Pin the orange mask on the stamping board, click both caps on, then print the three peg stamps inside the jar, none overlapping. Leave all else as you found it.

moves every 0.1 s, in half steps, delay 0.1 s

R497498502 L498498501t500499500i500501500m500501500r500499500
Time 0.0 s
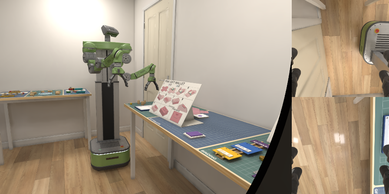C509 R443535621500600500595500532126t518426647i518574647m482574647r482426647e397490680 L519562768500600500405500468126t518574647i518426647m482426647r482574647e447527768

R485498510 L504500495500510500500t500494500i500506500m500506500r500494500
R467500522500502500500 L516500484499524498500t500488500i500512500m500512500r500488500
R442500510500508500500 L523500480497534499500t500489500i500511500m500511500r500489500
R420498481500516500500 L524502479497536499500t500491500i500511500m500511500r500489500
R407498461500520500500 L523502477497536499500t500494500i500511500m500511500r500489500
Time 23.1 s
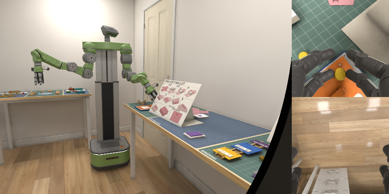C509 R262536657500600500538500407126t518426647i518574647m482574647r482426647e316500705 L527572640555582485473500404017t518516646i518484647m482483646r482517647e464523722

hold
L503500501
L513504498
L525506498m500503499
L523512499
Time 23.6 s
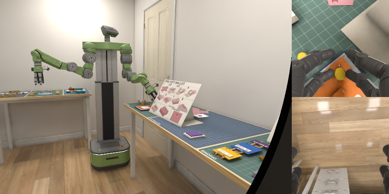C509 R262536657500600500538500407126t518426647i518574647m482574647r482426647e316500705 L528572640555582484472500404017t518516646i518484647m482483647r482516647e465523721

L513512498
L504508502
hold
hold
L501498502m500503498
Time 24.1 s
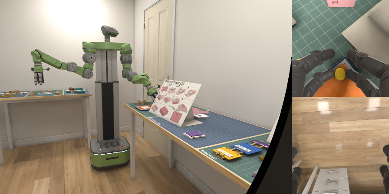C509 R262536657500600500538500407126t518426647i518574647m482574647r482426647e316500705 L531575639555582484472500404017t518516646i518484647m482483647r482516647e466524720

hold
hold
L501502502m500503499
L502506503r500497498
L502508503
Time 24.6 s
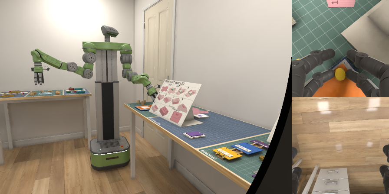C509 R262536657500600500538500407126t518426647i518574647m482574647r482426647e316500705 L531575639555582484472500404017t518516646i518484647m482484646r482516647e466524720

L501510502
L501510502r500497499
L501510502m500504500
L502508503
hold
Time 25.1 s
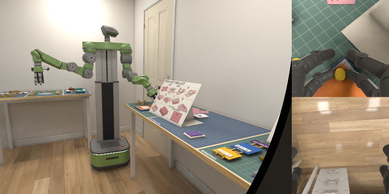C509 R262536657500600500538500407126t518426647i518574647m482574647r482426647e316500705 L531578639555582484473500404017t518516646i518484647m482483646r482516646e467524720

Lr500497500
hold
Lt500501500i500499500m500503499r500497500
Lt500506500i500493500m500496499r500504500
Lt500509500i500490500m500491499r500509499
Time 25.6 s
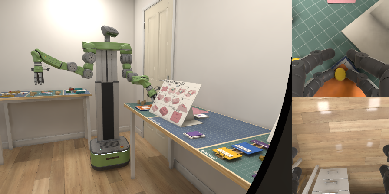C509 R262536657500600500538500407126t518426647i518574647m482574647r482426647e316500705 L531578639555582484472500404017t518517646i518484647m482484647r482517647e467525720

Lt500508500m500490499r500510499
Lm500493500r500507500
L499498503r500503501
hold
hold
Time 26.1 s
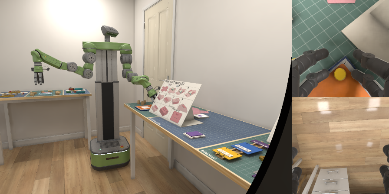C509 R262536657500600500538500407126t518426647i518574647m482574647r482426647e316500705 L531578639555582484472500404036t518526647i518474647m482474646r482527647e467525720

L501496502
L501486502
L501478504
L502476511
L505478518
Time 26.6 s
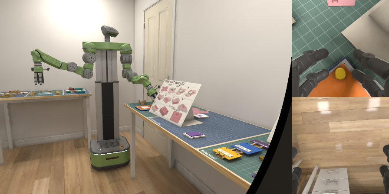C509 R262536657500600500538500407126t518426647i518574647m482574647r482426647e316500705 L531575639555582484472500404036t518526647i518474647m482474646r482527647e466524720

L507488524
L509498528
L508506523
L506512516
L503512508
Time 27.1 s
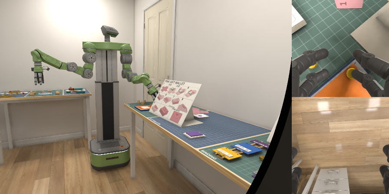C509 R262536657500600500538500407126t518426647i518574647m482574647r482426647e316500705 L533574645555582484472500404036t518526647i518474647m482474646r482527647e466525725

L501514504
L501518504
L501526504
L501534504
L500542507
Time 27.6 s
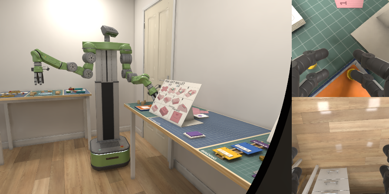C509 R262536657500600500538500407126t518426647i518574647m482574647r482426647e316500705 L533575645556581483472498404036t518526647i518474647m482474646r482524645e466526725

Lr500503502
Lr500504503
L499538510r500505504
hold
L499536510r500506505
L499522510r500507505
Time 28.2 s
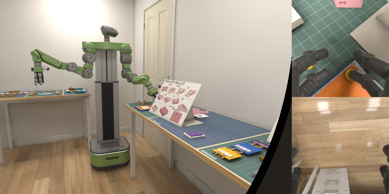C509 R262536657500600500538500407126t518426647i518574647m482574647r482426647e316500705 L533576644555581481472497404036t518526647i518474647m482474646r482523644e466527725

L501508509
L501496504r500507504
L498486497
L495484482r500506502
L492490474r500499499
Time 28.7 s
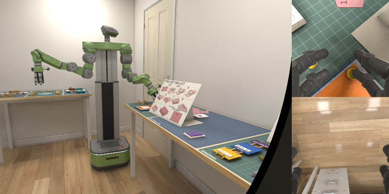C509 R263536657500600500538500407126t518426647i518574647m482574647r482426647e316500705 L533574645554582484472500404036t518526647i518474647m482474646r482529649e466526725

L491508479r500496498
L494520484r500496497
L498524494
L500522500r500499499
L502514503
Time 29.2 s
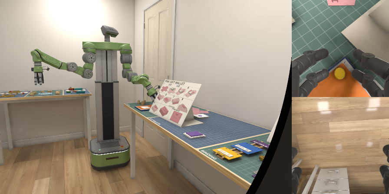C509 R262536657500600500538500407126t518426647i518574647m482574647r482426647e316500705 L531577639555582485473500404036t518526647i518474647m482474646r482526647e466524720

hold
hold
hold
Lt500495500i500505500m500504500r500495500
Lm500510500r500490500
Lt500495500i500505500r500495500
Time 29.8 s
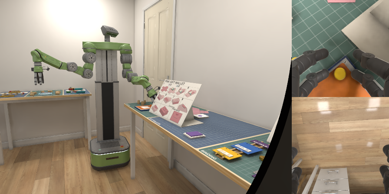C509 R262536657500600500538500407126t518426647i518574647m482574647r482426647e316500705 L531579639555582484472500404034t518525647i518475647m482475646r482525646e466525720

Lt500495500i500505500m500504500r500495500
Lt500495500i500505500m500502500r500497500
Lt500495498i500508497m500508497r500491497
Lt500487495i500519492m500520492r500480492
Lt500484493i500524489m500526489r500474488
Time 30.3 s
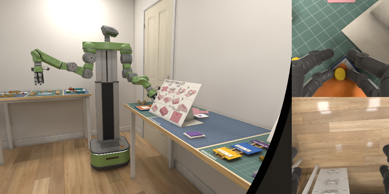C509 R262536657500600500538500407126t518426647i518574647m482574647r482426647e316500705 L531579639555582484472500404017t518517646i518483646m482483646r482517646e466525720

Lt500490496i500515494m500522491r500478491
L499494503t500509504i500488506m500498501r500502501
L499492503m500498501
L501490502
L501490502
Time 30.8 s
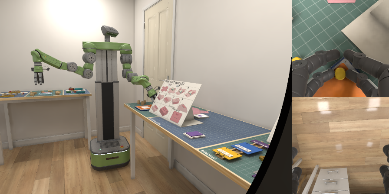C509 R262536657500600500538500407126t518426647i518574647m482574647r482426647e316500705 L531578639555582484472500404009t518514646i518489645m482483647r482517647e466525720

L501492502
L501490502
L501484502m500501500
L501478504
L501474504r500499500
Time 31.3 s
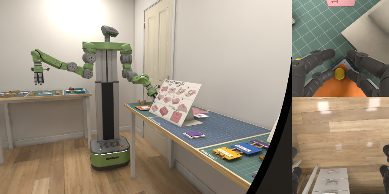C509 R262536657500600500538500407126t518426647i518574647m482574647r482426647e316500705 L531575639555582484472500404016t518517646i518484647m482483647r482517647e466524720

L501480502
L501488502
hold
hold
hold
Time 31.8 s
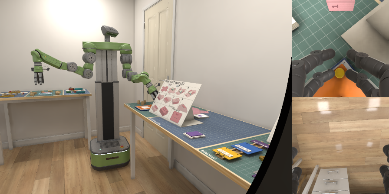C509 R262536657500600500538500407126t518426647i518574647m482574647r482426647e316500705 L531571639555582484472500404016t518517646i518484647m482484647r482516647e466523720

L507488514500494500500t500506500i500494500m500494500r500506500
L516476528500486500500t500510500i500490500m500490500r500510500
L526482545500476500500t500508500
L535494559500470500500
L535500559500470500500
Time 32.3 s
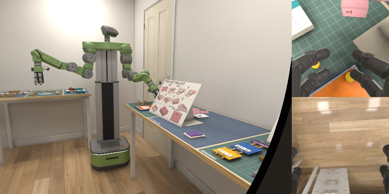C509 R262536657500600500538500407126t518426647i518574647m482574647r482426647e316500705 L535568646557582492485500401034t518526647i518475647m482475647r482525647e467522721

L531498554500472500500
L524500544500478500500
L518500534500482500500
L511498519
hold
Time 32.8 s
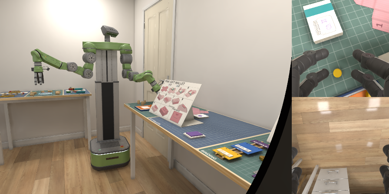C509 R262536657500600500538500407126t518426647i518574647m482574647r482426647e316500705 L542568658557582503507500400036t518526647i518474647m482474647r482526647e470522724

hold
hold
L501522504
L499546506
L497554507
L498548504500500500500
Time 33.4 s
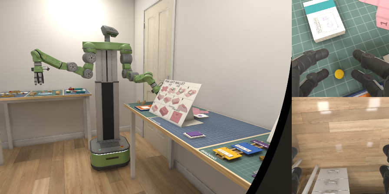C509 R262536657500600500538500407126t518426647i518574647m482574647r482426647e316500705 L542573659557582504507500400036t518526647i518474647m482474647r482526647e470524724

L499538503
L501528502
L499514503
L499504503
hold
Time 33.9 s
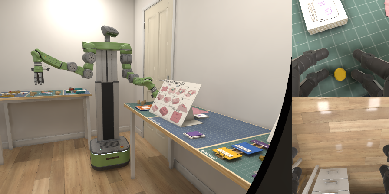C509 R262536657500600500538500407126t518426647i518574647m482574647r482426647e316500705 L542582659557582504507500400036t518526647i518474647m482474647r482526647e469527725

hold
Lt500497500i500503500m500503500r500497500
Lt500495500i500505500m500505500r500495500
Lt500495500i500505500m500505500r500495500
Lt500495500i500505500m500505500r500495500
Lt500495500i500505500m500505500r500495500
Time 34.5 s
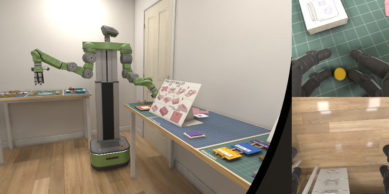C509 R262536657500600500538500407126t518426647i518574647m482574647r482426647e316500705 L542582659557582504507500400026t518521647i518479647m482478647r482522647e469528725

Lt500499500i500501500m500501500r500499500
Lt500494498i500510497m500510497r500490497
Lt500499500i500502500m500503500r500498500
Lt500495499i500507498m500508498r500493498
Lt500491497i500513495m500515494r500485494
